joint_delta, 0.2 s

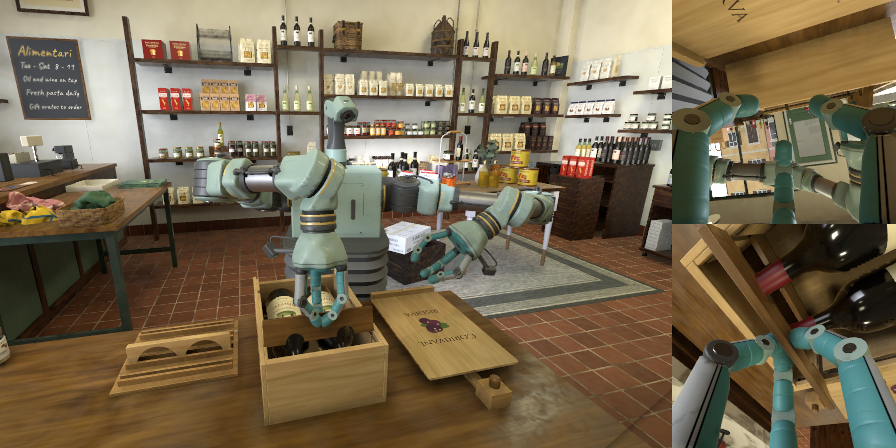R joints 106 10 -94 69 -117 107 71, 605 -25 968, 17 2 -99, -68 73 -10, 2, tips 0 -8 145, 13 6 146, -5 2 145. L joints 77 76 -67 122 -71 65 46, 405 201 973, 14 -81 -57, 91 32 -24, 50, tips 0 33 146, 29 -16 147, -28 -16 147. Torso joints 250. Base. Camera 1143 0 1282, -96 0 -27, 0 100 0

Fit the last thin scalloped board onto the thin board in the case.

R507420445305552586334498t500512493i481490489m517492488 L500500500501500500501501t500500500i500500500m500500500 B500500500
